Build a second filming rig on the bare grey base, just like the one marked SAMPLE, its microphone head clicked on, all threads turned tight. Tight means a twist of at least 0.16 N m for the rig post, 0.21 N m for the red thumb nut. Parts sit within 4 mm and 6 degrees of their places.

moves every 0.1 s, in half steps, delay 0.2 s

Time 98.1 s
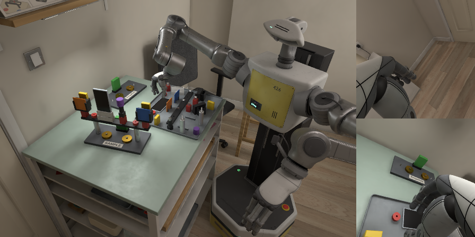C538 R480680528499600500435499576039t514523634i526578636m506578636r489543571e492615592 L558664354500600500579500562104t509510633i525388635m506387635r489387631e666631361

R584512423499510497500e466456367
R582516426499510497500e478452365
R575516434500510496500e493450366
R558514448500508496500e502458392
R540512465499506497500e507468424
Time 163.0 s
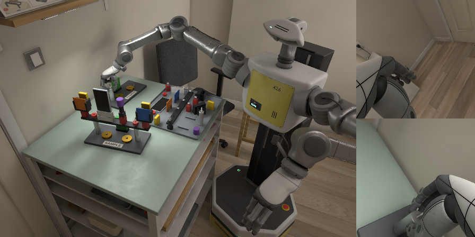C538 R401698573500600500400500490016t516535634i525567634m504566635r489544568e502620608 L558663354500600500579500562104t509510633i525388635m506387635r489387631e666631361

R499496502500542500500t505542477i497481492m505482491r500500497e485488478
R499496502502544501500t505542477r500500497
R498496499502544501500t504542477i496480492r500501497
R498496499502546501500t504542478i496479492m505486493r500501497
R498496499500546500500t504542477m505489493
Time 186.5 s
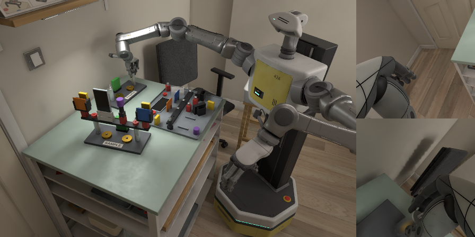C538 R426697621500600500499500600026t515529634i526570635m507572635r489547560e504619616 L549663385500600500586500551104t509510633i525388635m506387635r489387631e658631379

R502498501499392502500i500502500r500498505
R502498501499392502500r500497507
R504496500499392502500i500502501m500501501r500498507
R504496500497396501500t500502501i500500501m500499501r500499506
R504498502497406501500t501504500i500497500m500496500
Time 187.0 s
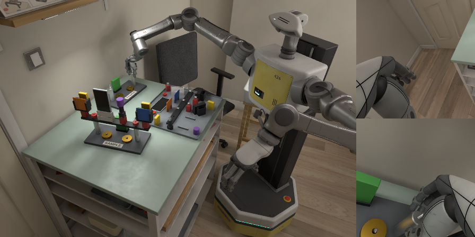C538 R426697620501600501421500562030t515527634i526573635m507573635r489544567e521616638 L549663385500600500586500551104t509510633i525388635m506387635r489387631e658631379

R501498503497416501500t501505500i500495500m500495500
R500496504499438502500t501505500i500495500m500495500r500500501
R500494504498468504500i500496500m500501500
Rt501515495i499494498m500493497r500500499
Rt503531487i497487495m499486493r500500497
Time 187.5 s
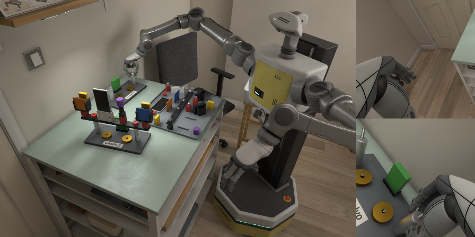C538 R426697621500600500400500501021t515531635i526567635m507570635r489543571e529618646 L549663385500600500586500551104t509510633i525388635m506387635r489387631e658631379

Rt504535484i497485493m499484492
Rt503532487i498486495m499486494r500500497
R500496500500518500500t503533486i498485494m500485494r500500497
R500498500500550500500t503532486i498485495r500500497
R500498500500574500500t502528489i498487496m500487495r500500497e468484467
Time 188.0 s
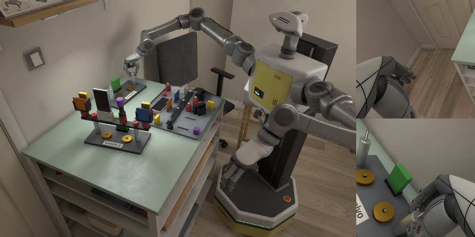C538 R426697621500600500400500506017t516534634i526566634m506567634r489544567e529618646 L549663385500600500586500551104t509510633i525388635m506387635r489387631e658631379

R500496500500590500500t502525490i498488496m500488495r500501497
R499496502501602498500t501523492i498490497m500489496r500501497
R499496502503610499500t501520493i498491497m500490496r500501497
R502496501503610499500t501519494i498492498m500491497r500501498e424498410
R502496501503610499500t501518494i498493498m500492497
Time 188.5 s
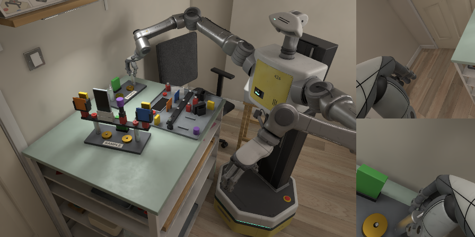C538 R426697621500600499436501577017t516533634i526566635m507567634r489545562e518615634 L549664385500600500586500551104t509510633i525388635m506387635r489387631e657631379

R502496501503610499500t500515496i498494498m500493498r500501499
R502498501503612499500t500507498i500498499m500497499
R503498499501608498500t500501500i501500500m499500500r500499501
R504498497500574500500t500500499i500501500m500501500r500499501
R503498499502528501500i500501500
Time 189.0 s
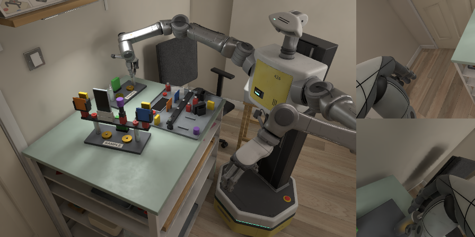C538 R426697621500600499529501596020t515532634i526567635m507568635r489546561e501623611 L549663385500600500586500551104t509510633i525388635m506387635r489387631e658631379

R504498500502470501500t500499500i500501500m500501500
R504496500500422500500t500498500i500502500m500502499
R504494500500400500500t499496500i500504500m500504499e551448574
R504496500500394500500
R503498499500394500500i500503500m500502501r500499504
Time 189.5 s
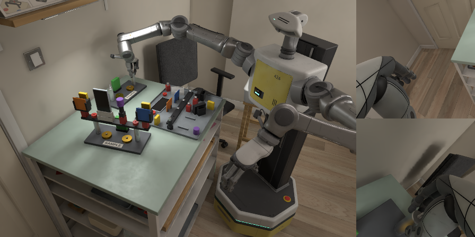C538 R426697621500600500495500600025t515529634i526570635m507572634r489545561e506618619 L549663385500600500586500551104t509510633i525388635m506387635r489387631e658631379

R502498501499394502500r500499506
R502498501499394502500i499502500r500499506
R504498502499394502500i499500500r500500506
R504496502497402501500t501504500i499496500m500496500
R504496502497414501500i500496500m500495500
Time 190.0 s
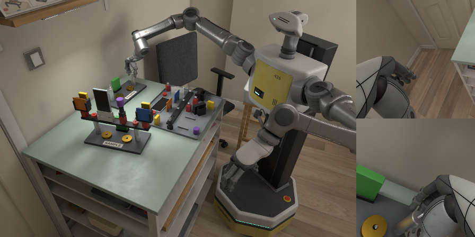C538 R426697620501600501414500552030t515527634i526573635m507574635r489544569e523616640 L549663385500600500586500551104t509510633i525388635m506387635r489387631e658631379

R501496503497428501500t500503501i500496500m500495500r500500501
R500496504498456504500t500502501i500496500m500500499
R498496504498484504500t500503500i500497500m500501499
Rt501509498i500497499m500495499
Rt503526491i498490496m499487496r500500497
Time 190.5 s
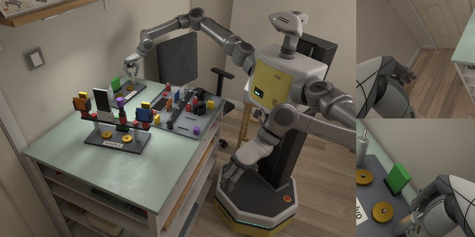C538 R426697621500600500400500501022t515530635i526567635m507570635r489544571e529618646 L549663385500600500586500551104t509510633i525388635m506387635r489387631e658631379

Rt505539482i497483493m499481492
R503498499500508500500t504538482r500500497
R503498499498536499500t504536484r500500497
R501498498498564499500t503533486i498484494m500485493r500500497e474484472
R501496498501582498500t502528489i498486495m500486494r500500497
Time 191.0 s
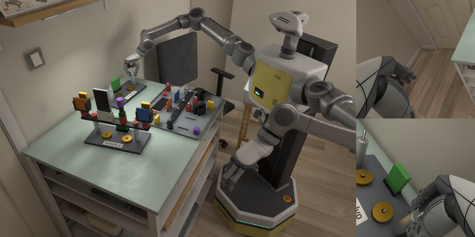C538 R426697621500600500401500512017t516534634i525567635m506567634r489544567e529618646 L549663386500600500586500551104t509510633i525388635m506387635r489387631e658631379

R501496498503598499500t502524491i499489496m500488495r500501497
R500496500502608501500t501521493i498491497m499490496r500501497
R500496500502610501500t501518494i498492498m499491497r500501497
R501496498503610499500t501517495i498493498m499492497r500501497e425504404
R501496498501610498500t501517495i499493498m500493497
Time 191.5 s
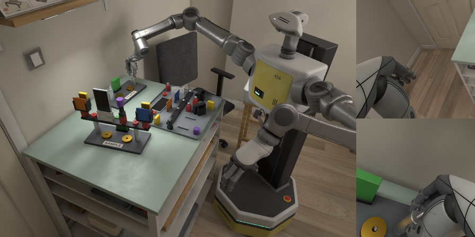C538 R426697621499600499446501584018t516532634i525566635m506567634r489545562e516615632 L549664385500600500586500551104t509510633i525388635m506387635r489387631e657631379

R503496499501608498500t500509498i500496499m500496499r500501500
R503498499501608498500t500501500i500499500m500499500r500499501
R503498499501588498500t500500499i500501500m500501500
R502498496501548498500r500499501
R503498499500494500500t500500499i500501500m500500499
